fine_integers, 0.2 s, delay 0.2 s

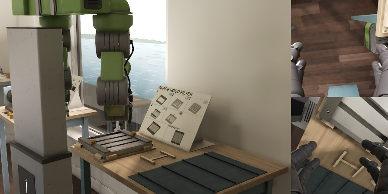R 331 86 167, 0 0 -100, 86 51 0, 80, tips 18 -48 147, 18 48 147, -18 47 147, -18 -47 147. L 269 553 148, 0 0 -100, -23 -97 0, 126, tips 18 74 147, 18 -74 147, -18 -74 147, -18 74 147. Base. Camera -678 -1223 626, 65 74 -20, 75 -66 0
33053,8609,16715,-15599,-27236,-14,8015,1827,-4832,14701,1842,4783,14682,-1842,4743,14693,-1842,-4740,14668,26949,55264,14810,-31198,3642,-15,12610,1844,7399,14658,1842,-7408,14654,-1842,-7407,14654,-1842,7406,14655,0,0,0

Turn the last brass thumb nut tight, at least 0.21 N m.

done
